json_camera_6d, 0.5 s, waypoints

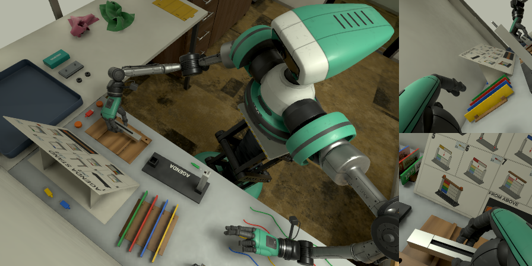R -330 -25 1032, 19 67 72, -50 69 -52, 19, tips 17 28 124, 24 62 126, 6 63 124, -10 42 56, -22 42 51. L 131 362 848, -79 24 56, 58 60 55, 96, tips 15 12 123, 23 -106 124, 6 -106 125, -10 -40 66, -21 -39 60. Base. Camera 990, 16 -52 -84
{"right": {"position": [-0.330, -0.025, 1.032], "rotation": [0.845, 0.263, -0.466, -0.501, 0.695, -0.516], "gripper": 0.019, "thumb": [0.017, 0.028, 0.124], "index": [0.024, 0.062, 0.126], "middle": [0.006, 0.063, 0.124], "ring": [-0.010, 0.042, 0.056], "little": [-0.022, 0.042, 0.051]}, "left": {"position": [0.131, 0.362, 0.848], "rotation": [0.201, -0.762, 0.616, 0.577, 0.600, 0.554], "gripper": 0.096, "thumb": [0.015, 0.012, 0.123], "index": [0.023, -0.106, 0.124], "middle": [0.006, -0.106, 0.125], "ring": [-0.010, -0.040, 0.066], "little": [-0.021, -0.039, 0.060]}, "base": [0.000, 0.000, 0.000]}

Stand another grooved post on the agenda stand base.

{"right": {"position": [-0.260, -0.009, 0.959], "rotation": [0.813, 0.581, -0.015, -0.500, 0.686, -0.529], "gripper": 0.004, "thumb": [0.020, 0.048, 0.118], "index": [0.022, 0.049, 0.122], "middle": [0.006, 0.056, 0.122], "ring": [-0.010, 0.043, 0.055], "little": [-0.021, 0.042, 0.052]}, "left": {"position": [0.132, 0.362, 0.848], "rotation": [0.201, -0.763, 0.615, 0.579, 0.599, 0.554], "gripper": 0.096, "thumb": [0.015, 0.012, 0.123], "index": [0.023, -0.106, 0.124], "middle": [0.005, -0.106, 0.125], "ring": [-0.010, -0.041, 0.066], "little": [-0.021, -0.039, 0.061]}, "base": [0.000, 0.000, 0.000]}
